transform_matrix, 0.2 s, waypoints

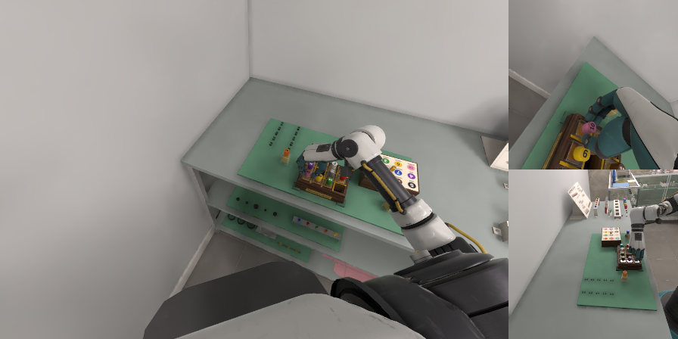R 419 -323 87, 3 1 -100, 68 74 2, 20, tips 14 30 124, 24 65 126, 6 65 125, -10 43 56, -22 42 51. Base. Camera 62 -26 673, 58 -16 -80, -28 -96 0
matrix: -0.735 0.677 0.026 0.419 0.677 0.736 0.007 -0.323 -0.015 0.023 -1.000 0.087; gripper: 0.020; thumb: 0.014 0.030 0.124; index: 0.024 0.065 0.126; middle: 0.006 0.065 0.125; ring: -0.010 0.043 0.056; little: -0.022 0.042 0.051
base: 0.000 0.000 0.000

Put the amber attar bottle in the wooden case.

matrix: -0.736 0.677 0.012 0.419 0.677 0.736 0.003 -0.323 -0.007 0.010 -1.000 0.110; thumb: 0.014 0.029 0.125; index: 0.024 0.064 0.126; ring: -0.010 0.044 0.055
